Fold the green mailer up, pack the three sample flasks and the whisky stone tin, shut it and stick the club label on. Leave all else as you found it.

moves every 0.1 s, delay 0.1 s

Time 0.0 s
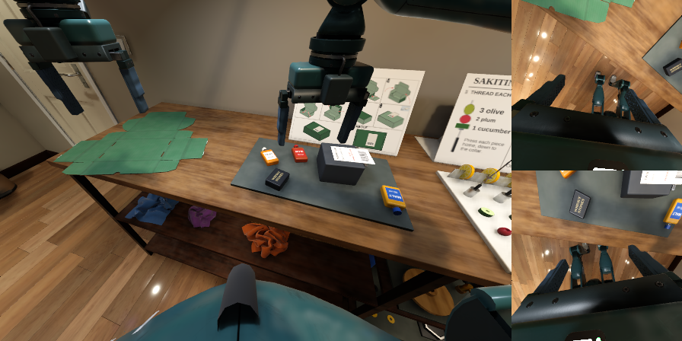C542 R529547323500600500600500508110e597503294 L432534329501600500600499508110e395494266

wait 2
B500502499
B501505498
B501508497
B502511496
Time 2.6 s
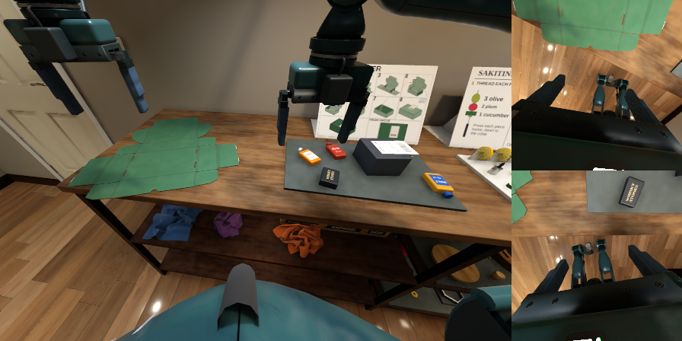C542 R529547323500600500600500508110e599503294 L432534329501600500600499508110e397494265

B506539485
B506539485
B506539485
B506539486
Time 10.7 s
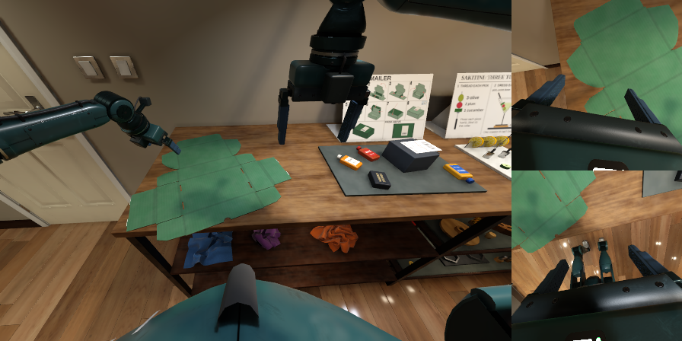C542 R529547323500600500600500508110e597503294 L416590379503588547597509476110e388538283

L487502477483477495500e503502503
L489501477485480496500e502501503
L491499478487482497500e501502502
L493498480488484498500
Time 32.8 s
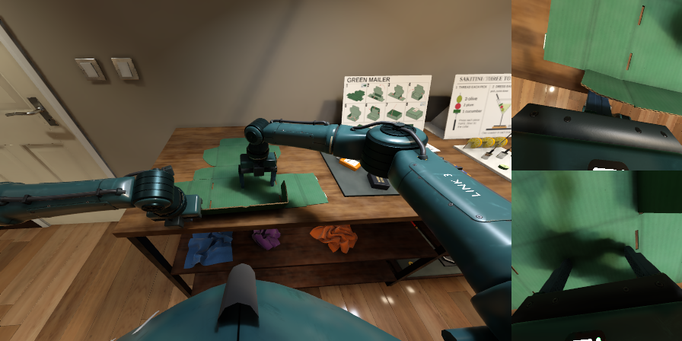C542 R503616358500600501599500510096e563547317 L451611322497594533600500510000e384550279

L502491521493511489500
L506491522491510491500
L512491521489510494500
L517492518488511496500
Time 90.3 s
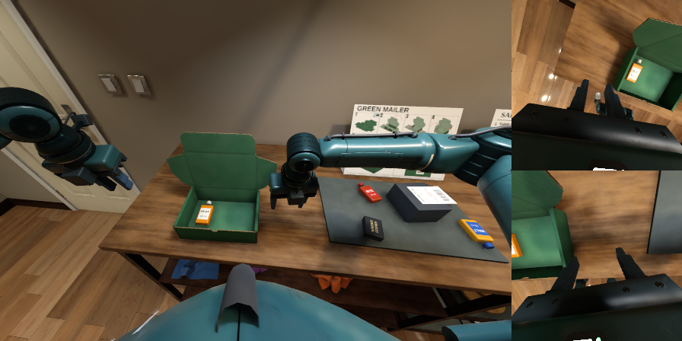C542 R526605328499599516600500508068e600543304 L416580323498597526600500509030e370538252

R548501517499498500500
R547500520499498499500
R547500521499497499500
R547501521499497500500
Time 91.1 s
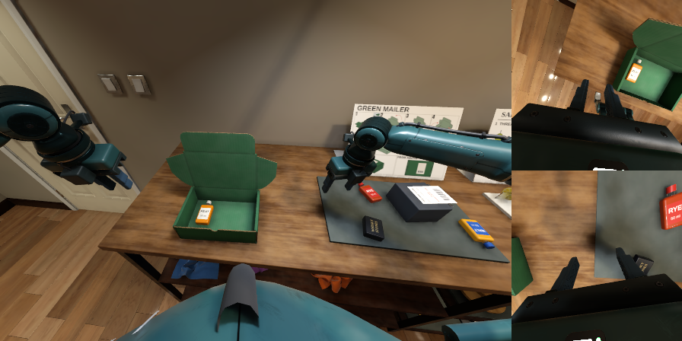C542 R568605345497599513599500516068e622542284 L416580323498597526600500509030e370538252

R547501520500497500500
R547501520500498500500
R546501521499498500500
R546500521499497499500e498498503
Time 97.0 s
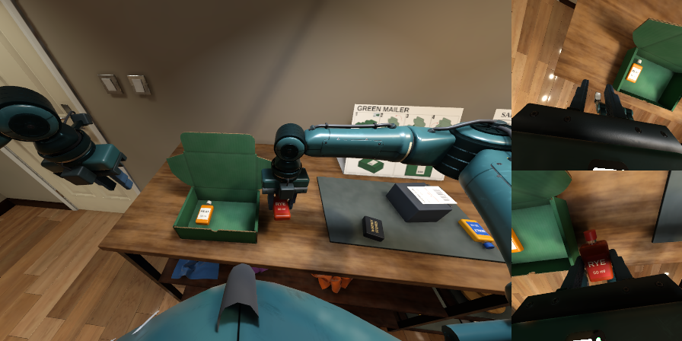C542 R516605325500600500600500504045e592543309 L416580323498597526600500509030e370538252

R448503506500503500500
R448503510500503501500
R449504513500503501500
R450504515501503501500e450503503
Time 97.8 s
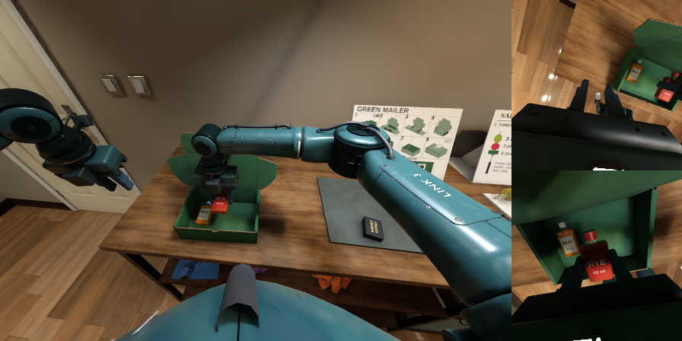C542 R473608334501600500600499495045e547546315 L417580323498597526600500509030e370537252

R498500502500500501500e497499500
hold
R500499501
hold
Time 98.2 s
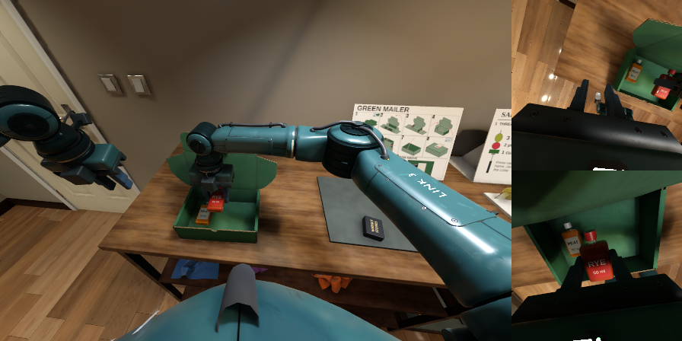C542 R472608335500600500600500495045e544546315 L416580323498597526600500509030e370537252

hold
hold
R501516504
R502531508
R502537509
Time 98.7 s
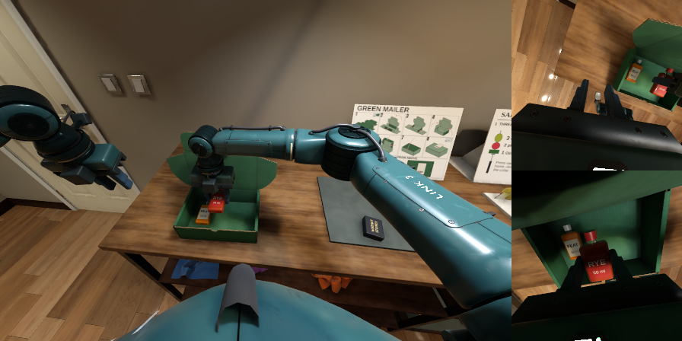C542 R472613336500600500600500495045e544547315 L416580323498597526600500509030e370537252

R501535508
R500533503
R500530501
R500522500
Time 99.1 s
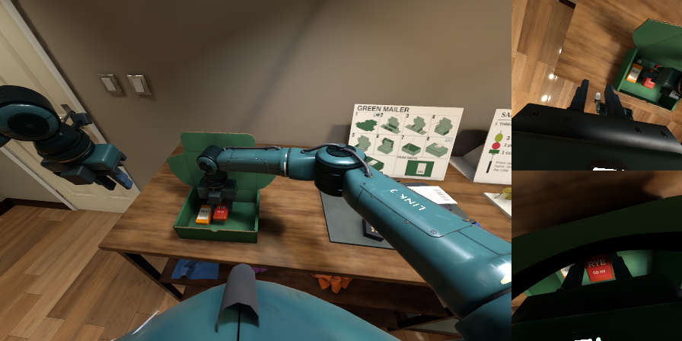C542 R472628338500600500600500495045e541556313 L416580323498597526600500509030e370537252

R500513500500500500510
R500505500500500500507
R500501500
hold
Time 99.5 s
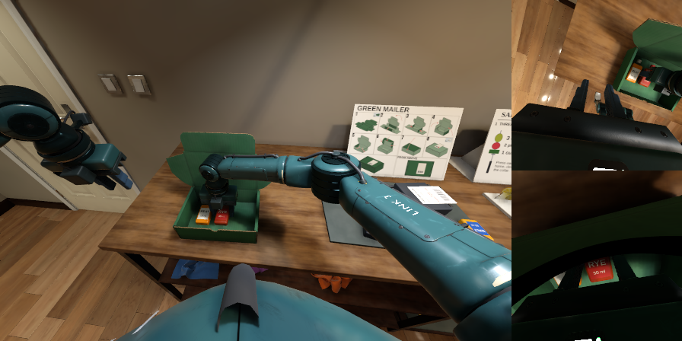C542 R472633339500600500600500495052e540560312 L416580323498597526600500509030e370537252

R500498500e500495501
R500485500
R500470499
R500458494
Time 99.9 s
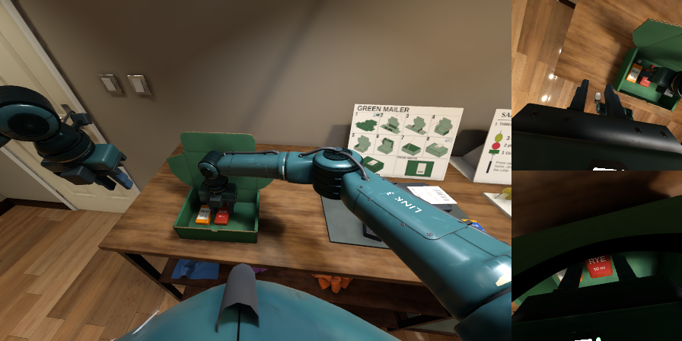C542 R472629338500600500600500495052e541558312 L416580323498597526600500509030e370537252

R501453489500500500516
R510456486e519475506
R521464484500501500500e528476506
R535478485501501500500
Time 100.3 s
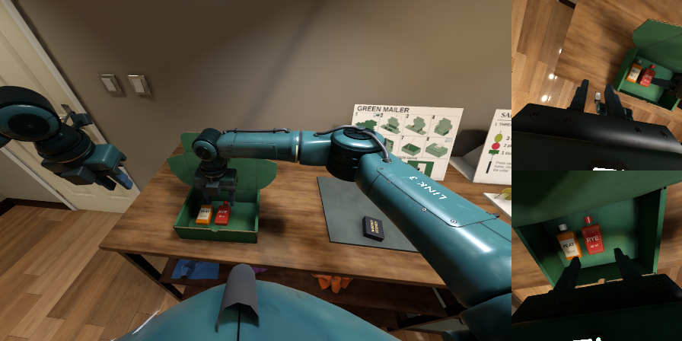C542 R475610334500600501600500495067e546548315 L417580323498597526600499509030e370538252

R546491486501501499500
R551497487501501499500
R552499488
R553499489501501499500
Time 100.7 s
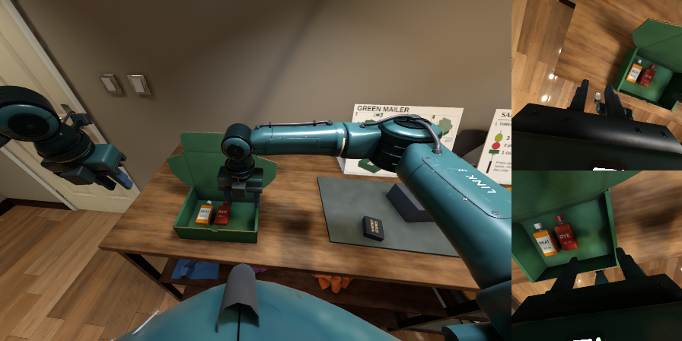C542 R495605328500600503600500493068e566544316 L416580323498597526600499509030e370537252

R553499489501501499500e551494487
R553500491501501499500
R553500493501501500500
R554500494501500500500
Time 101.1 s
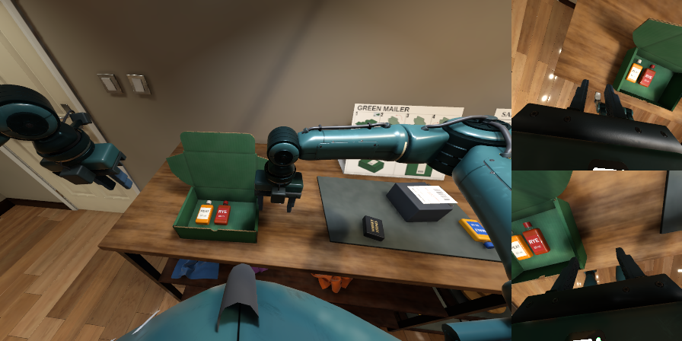C542 R518604323500600505600500492068e589541310 L416579323498597526600499509030e370537252

R553500495501500499500
R553501497501501499500e543497467
R553501499501501499500e541497463
R553500499501501499500e537498460
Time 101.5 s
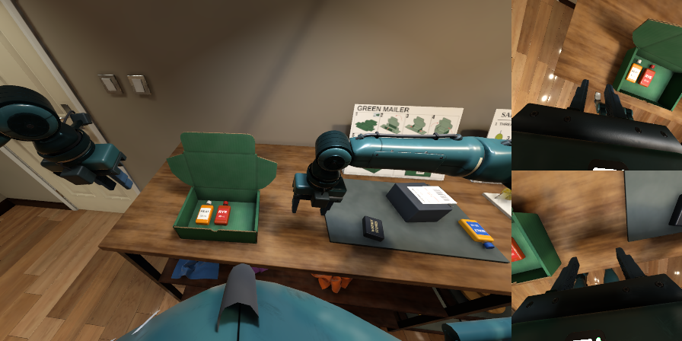C542 R541604322500600507600500491068e610542297 L417580323498597526600499509030e370538252

R553501499501501499500e534500458
R553501500502501499500e530500456
R553500500
R553500499501501500500
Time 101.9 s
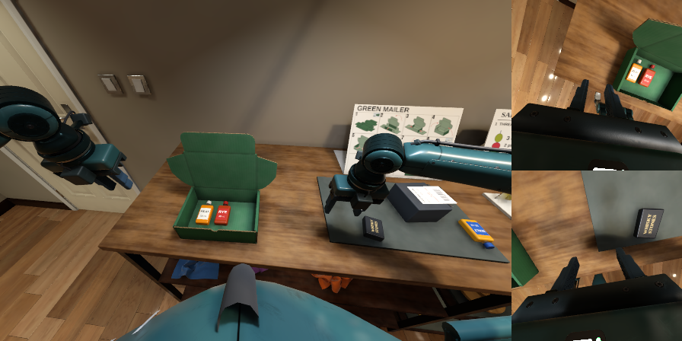C542 R565604322501600510599500490068e625541278 L416580323498597526600499509030e370537252

R553501499501501500500
R553501500502501499500
R552500500
R553500499501501499500
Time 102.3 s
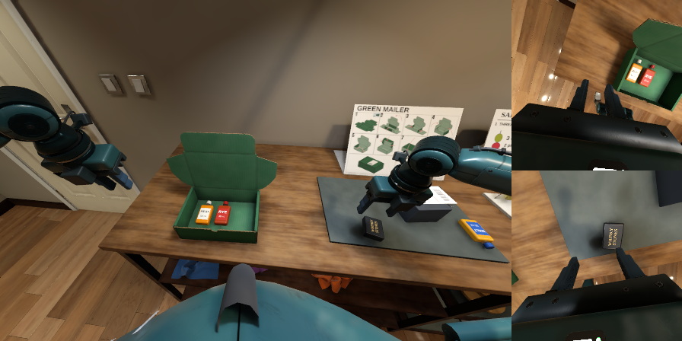C542 R588605322501599512599500489068e633542259 L416580323498597526600499509030e370537252

R553500499502501500500
R553500500
R552501500501501499500
R552501500502501499500
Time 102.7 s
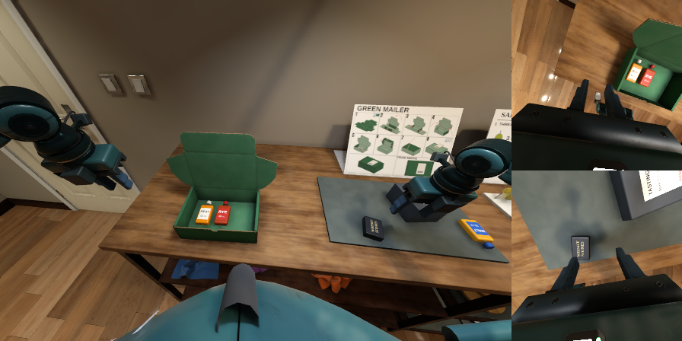C542 R611605322501599514599500488068e636542245 L416580323498597526600500509030e370537252

R553500499
R553500499502501500500e500503489
R552500500e500504493 Le499503500
R552500500502501499500
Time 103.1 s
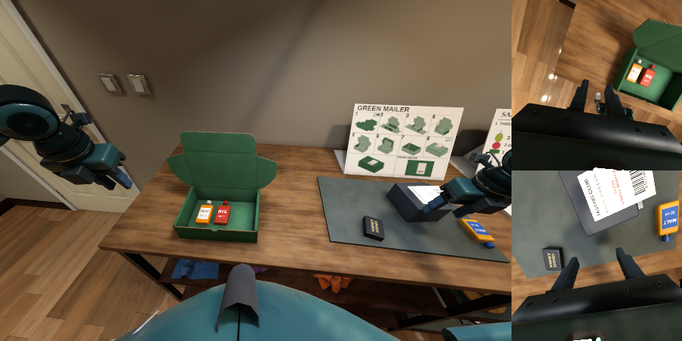C542 R635604321502599516599501486068e636541238 L416579323498597526600500509030e370537252

R552500500
R553501499502501499500
R552501500
R550501500
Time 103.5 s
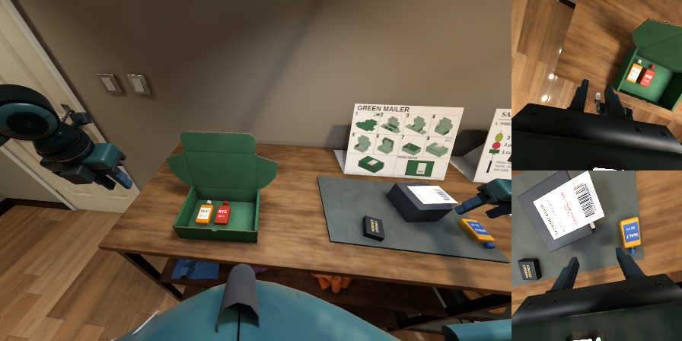C542 R658605321503598519599500485068e636542239 L416579323498597526600500509030e370538252

R545500500502501499500
R529500500
R513500500
hold
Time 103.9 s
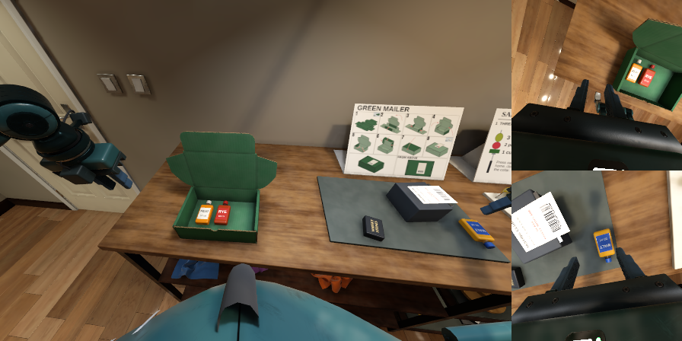C542 R674605321503598521599500485068e636542244 L416579323498597526600500509030e370538252

R500500501500500500500
hold
R500500500
R501503500500500500496
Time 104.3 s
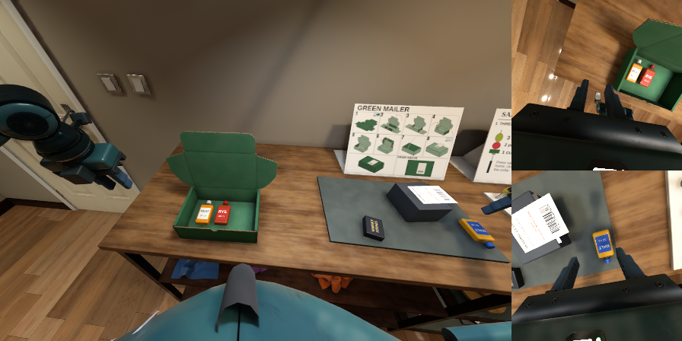C542 R674605321503598521599500485068e636542245 L416579323498597526600500509030e370538252

R504518502502498500500
R507535504504496499495
R508543503505497499500
R507542502504498499500
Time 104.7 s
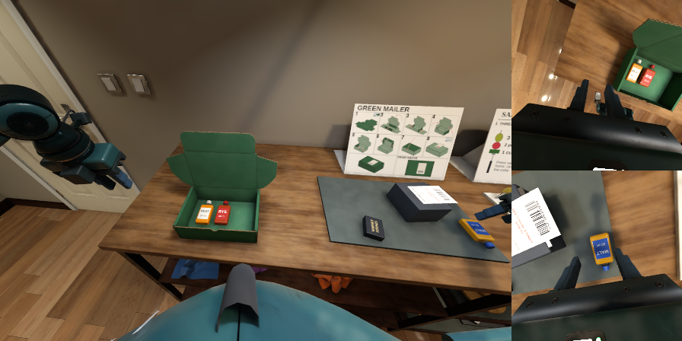C542 R676615322503597524599500488062e636543247 L416579323498597526600500509030e370538252

R504536501
R501528501501499500500
R500515500e499500507
hold
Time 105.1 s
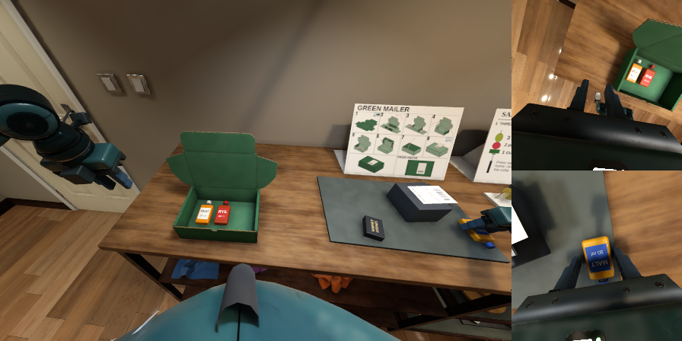C542 R678630322503596527600500490062e635545253 L416579323498597526600500509030e370538252

hold
R500500500500500500475
hold
hold
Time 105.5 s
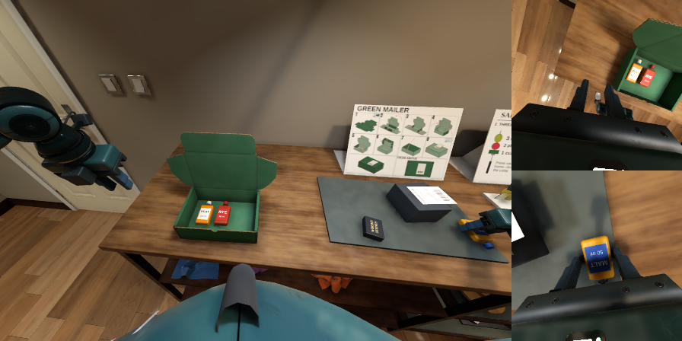C542 R678630323503596528599500490056e635545254 L416580323498597526600500509030e370538252

hold
hold
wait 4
R500478500
R497456500
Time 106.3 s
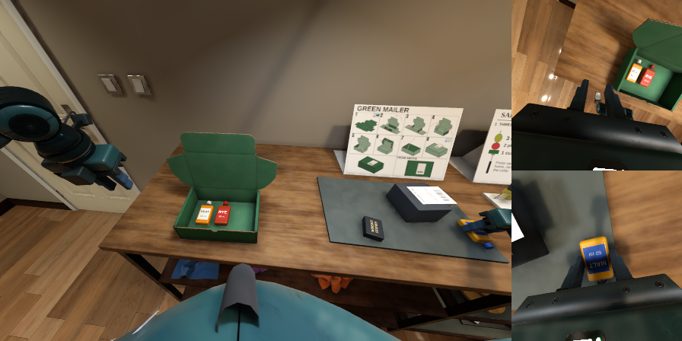C542 R678630323503596527599500490045e635545254 L416580323498597526600500509030e370538252

R488450499
R476458499
R463474500e500500474
R453488500e499502477
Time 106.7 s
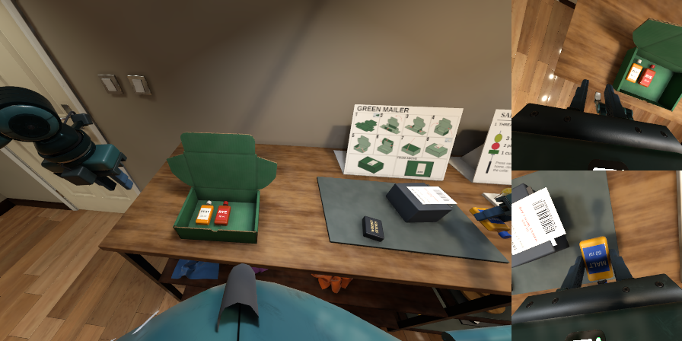C542 R672611323503596528599500490045e636542243 L416580323498597526600500509030e370538252

R448496500e499501482
R447498500e498500487
R447499500499499500500e499501492
R446499500
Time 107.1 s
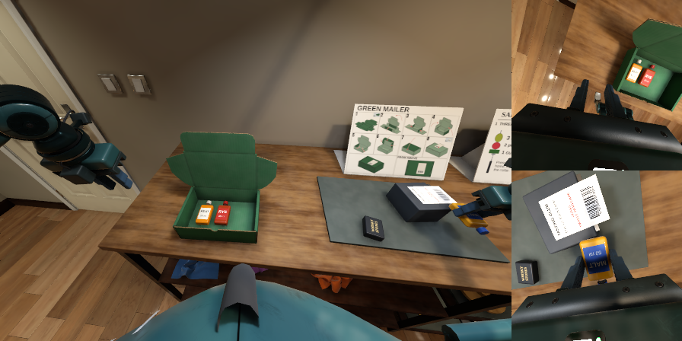C542 R651608322503596528599500490045e636542234 L416580323498597526600500509030e370538252

R447498500
R447498500
R447499500500499501500
R448499500
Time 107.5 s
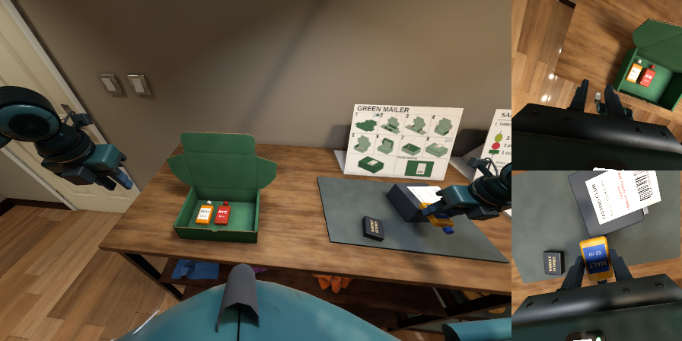C542 R627607322503596527600499491045e636542234 L416580323498597526600500509030e370538252

R447498500
R447498500
R447499500
R447499500
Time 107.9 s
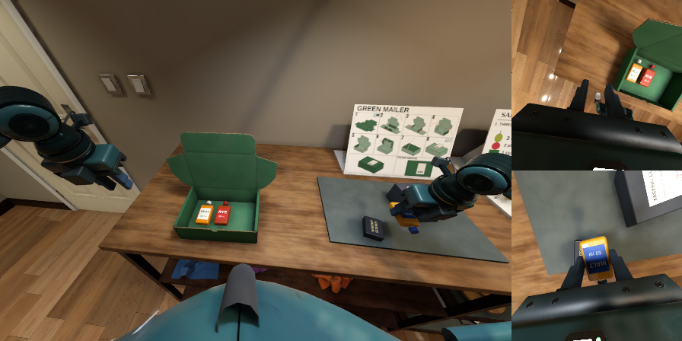C542 R604607322503596527600500491045e636542241 L416580323498597526600500509030e370538252

R448498500500499500500
R448498500
R447498500e490500545
R447498501e485499549
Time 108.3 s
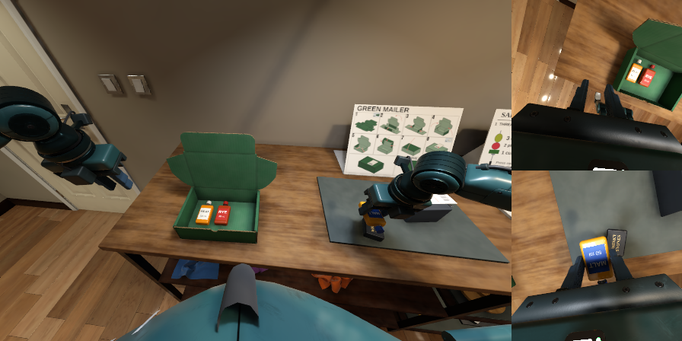C542 R581606322503596527600500492045e634543256 L416580323498597526600500509030e370538252

R447498501e480498551
R447498500e475500551
R447498500e469500551
R447499500500499501500e465499548
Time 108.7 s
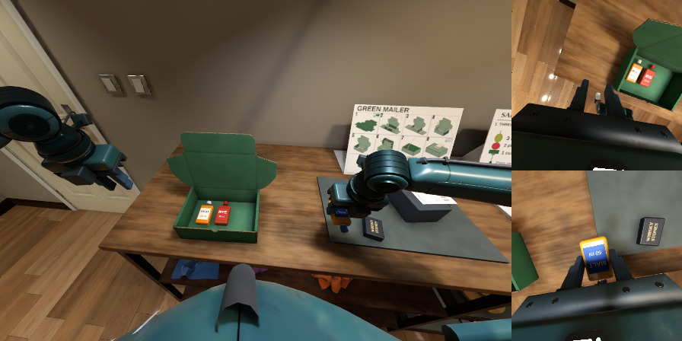C542 R557605322503596527600500492045e625543279 L416580323498597526600500509030e370538252

R447498501
R447498501
R447499502
R448500505500499500500
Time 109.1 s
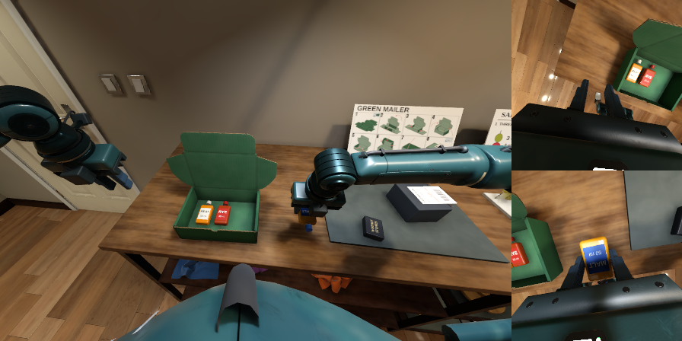C542 R534605322502596527600500493045e607543299 L416580323498597526600500509030e370538252

R448501508
R448501510e448500523
R450503513
R451504517
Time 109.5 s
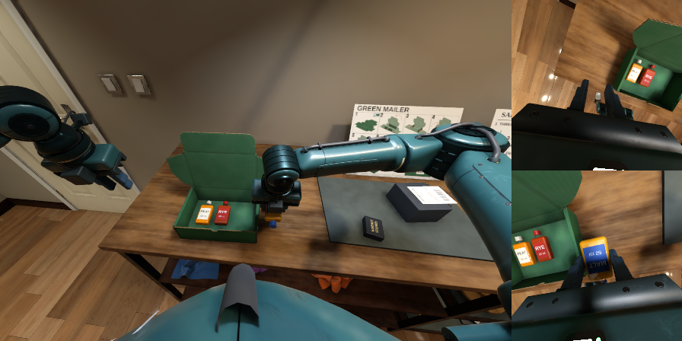C542 R511605325502596527600499494045e584544312 L416580323498597526600500509030e370538252

R453504518
R458504517500499501500
R473502511
R489501505
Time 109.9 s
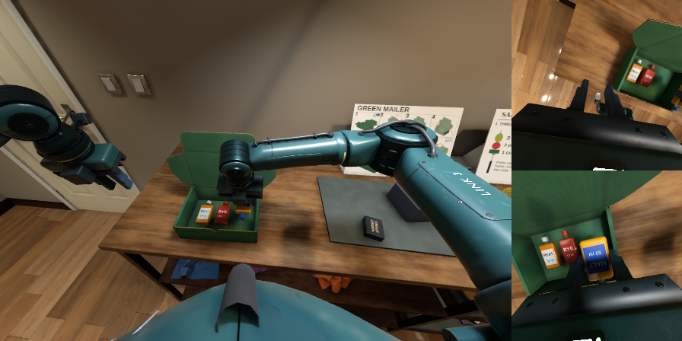C542 R491607332502596527600499494045e564546316 L416580323498597526600500509030e370538252

R498500502
hold
hold
R500515502
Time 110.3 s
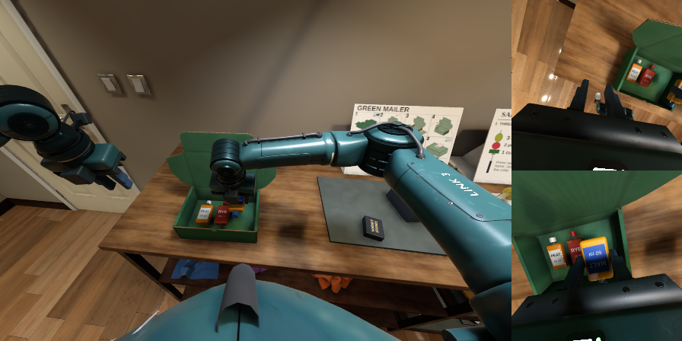C542 R487607334501596527600500494045e561547316 L416579323498597526600500509030e370538252

R501531503e497513499
R501537503e498517498
R500535503e496516498
R500533501
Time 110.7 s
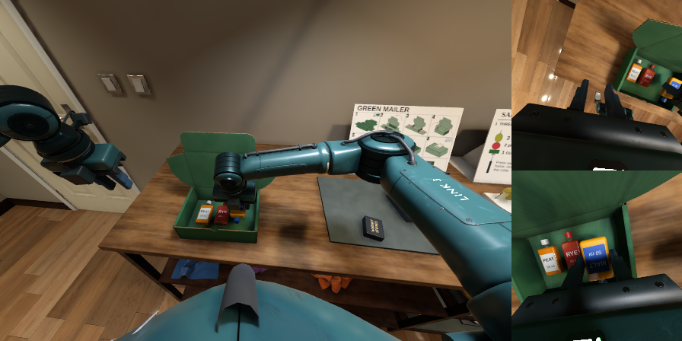C542 R488618335502596527600500494045e561552316 L416580323498597526600500509030e370538252

R500529500
R500522500
R500513500500500500510
R500505500500500500507
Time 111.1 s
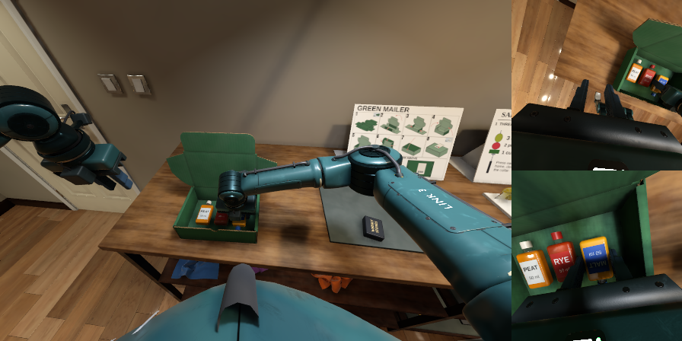C542 R488631335501596527600500494045e559558314 L416580323498597526600500509030e370538252

hold
hold
R501498500
R500486500
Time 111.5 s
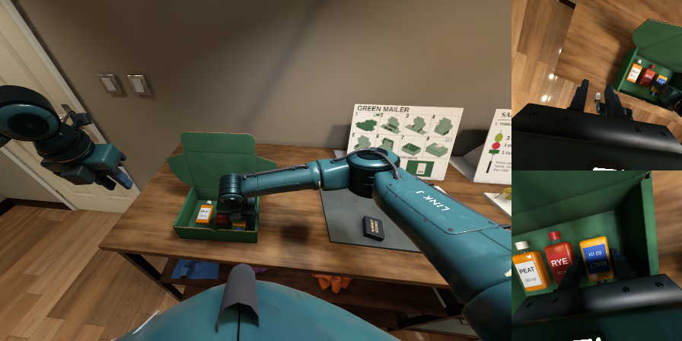C542 R488632335501596527600500495052e559559314 L416580323498597526600500509030e370538252

R500470500
R500458497
R501453492500500500522e504472504
R509456489500501500500e513474502
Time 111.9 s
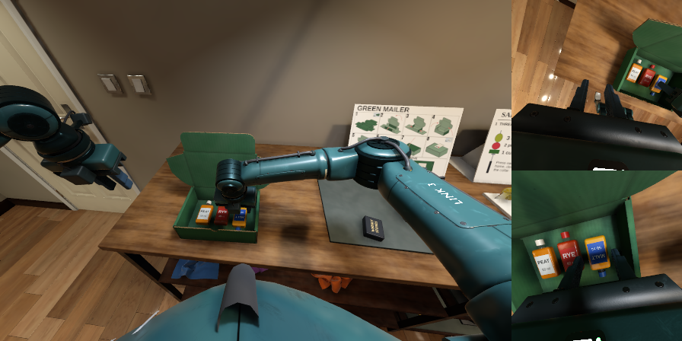C542 R488618334501596527600500495052e561554315 L416580323498597526600500509030e370538252

R521463487500502500500e521479500
R535478485499503500500
R546492483499504500500
R550498484499505500500
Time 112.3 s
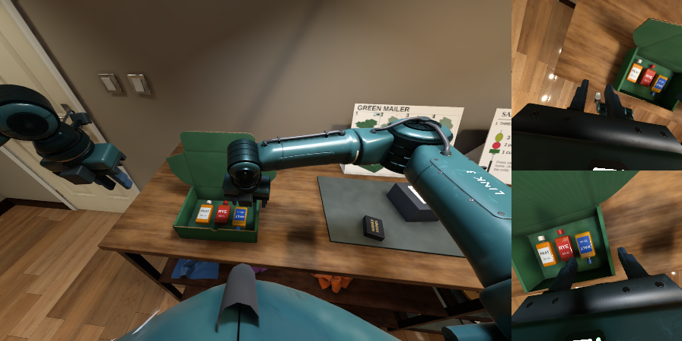C542 R499604328502596527600501491074e570544315 L416579323498597526600500509030e370538252

R551500486499505499500
R552501490498504499500
R553503492498504500500e551496475
R553505495499505500500
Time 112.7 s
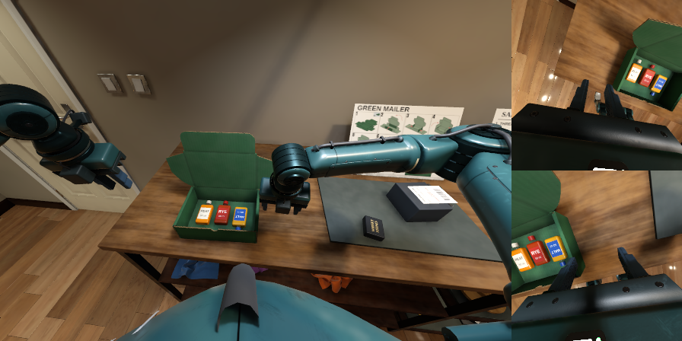C542 R522604323503597525599501484074e592544309 L416579323498597526600499509030e370538252

R553505497499505500500
R553506499498504500500
R553505500499504499500
R552505500499505499500
